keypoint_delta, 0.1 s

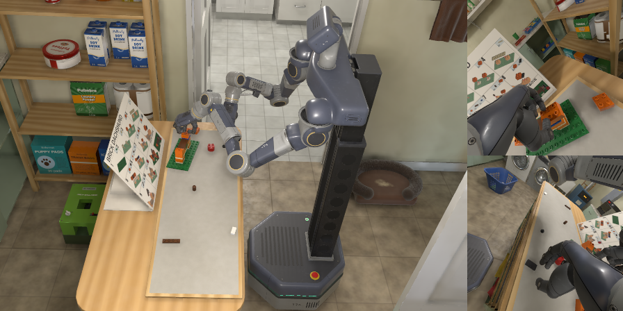R 40 1334 1617, 0 100 0, -26 0 -97, 26, tips 15 26 124, 24 67 125, 6 67 125, -10 40 66, -22 39 60. L -156 1299 1556, 0 100 0, 98 0 -18, 8, tips 17 -31 107, 19 -62 108, 6 -44 67, -10 -42 60, -21 -41 54. Base. Camera 2253, 3 67 74, 100 -4 0

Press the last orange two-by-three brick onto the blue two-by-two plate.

R500500500501500504499500495t500500500i500500500m500500500r500500500l500500500 L500501500496501501505501500t500499499i500503499m500500500r500500500l500500500 B500500500
